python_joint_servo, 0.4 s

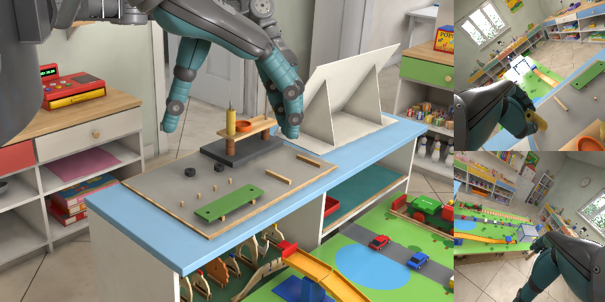R joints 36 124 -13 133 109 -58 34, 388 -361 485, 0 0 -100, 100 0 0, 96, tips 15 -12 123, 21 106 124, 4 106 125, -13 107 122. L joints 63 64 -63 64 112 -69 -65, 591 476 219, -1 0 -100, -57 82 0, 17, tips 16 -29 124, 24 -62 125, 6 -61 125, -10 -42 57. Torso joints 487. Base. Camera 351 -829 682, 7 89 -44, 100 -7 1
right.servo_j([0.624, 2.159, -0.221, 2.315, 1.895, -1.017, 0.590])
right.gripper.move(0.096)
right.move_thumb(0.015, -0.012, 0.123)
right.move_index(0.021, 0.106, 0.124)
right.move_middle(0.004, 0.106, 0.125)
right.move_ring(-0.013, 0.107, 0.122)
left.servo_j([1.104, 1.111, -1.099, 1.114, 1.947, -1.212, -1.128])
left.gripper.move(0.017)
left.move_thumb(0.016, -0.029, 0.124)
left.move_index(0.024, -0.062, 0.125)
left.move_middle(0.006, -0.061, 0.125)
left.move_ring(-0.010, -0.042, 0.057)
torso.move(0.487)
base.move(0.000, 0.000, 0.000)

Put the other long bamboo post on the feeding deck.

left.servo_j([1.147, 1.246, -1.056, 1.132, 1.885, -1.184, -0.883])
left.gripper.move(0.002)
left.move_thumb(0.016, -0.042, 0.120)
left.move_index(0.023, -0.055, 0.123)
left.move_middle(0.006, -0.054, 0.123)
left.move_ring(-0.010, -0.043, 0.056)
